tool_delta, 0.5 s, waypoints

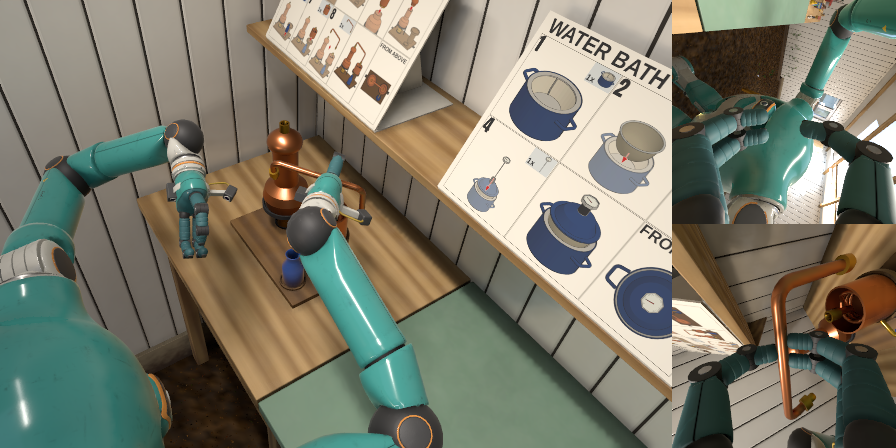R 23 639 757, 14 36 92, -26 91 -31, 6, tips 0 -13 129, 12 10 130, -12 10 130. L -198 688 614, 24 31 -92, 31 -92 -22, 30, tips 0 24 129, 12 -23 130, -12 -23 130. Base. Camera 966, 3 71 71, 100 -5 0

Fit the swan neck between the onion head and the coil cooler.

R472469553500540518494t500511494i500491495m500491495 L499500500500500500499t500499500i500500500m500500500 B500500500
